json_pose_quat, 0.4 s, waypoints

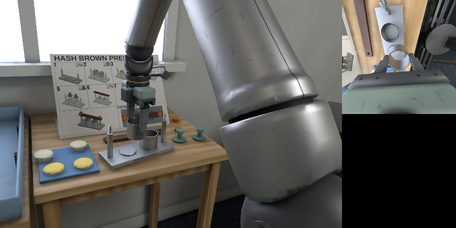R 588 -38 117, 0 0 -100, -98 -19 0, 58. Base. Camera -62 213 421, 82 -46 -36, -46 -88 8
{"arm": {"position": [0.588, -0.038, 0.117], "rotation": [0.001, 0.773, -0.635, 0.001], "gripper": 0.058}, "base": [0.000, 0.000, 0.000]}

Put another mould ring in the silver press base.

{"arm": {"position": [0.607, -0.019, 0.082], "rotation": [0.000, 0.773, -0.635, 0.001], "gripper": 0.048}}
